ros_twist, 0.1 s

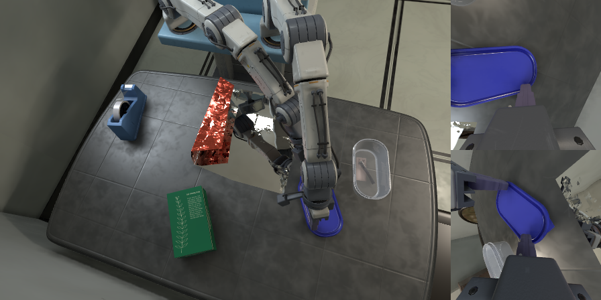R 731 425 25, 40 51 -76, -46 -61 -65, 0. L 874 433 23, 31 16 -94, 83 43 35, 0. Camera 1007 332 830, -33 -24 -91, -31 94 -14

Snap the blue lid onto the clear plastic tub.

right_twist: {linear: {x: 0.096, y: -0.044, z: 0.037}, angular: {x: -0.37, y: -0.62, z: 0.75}}
right_gripper: {position: 0.000}
left_twist: {linear: {x: 0.000, y: 0.000, z: 0.000}, angular: {x: 0.00, y: 0.00, z: 0.00}}
left_gripper: {position: 0.000}
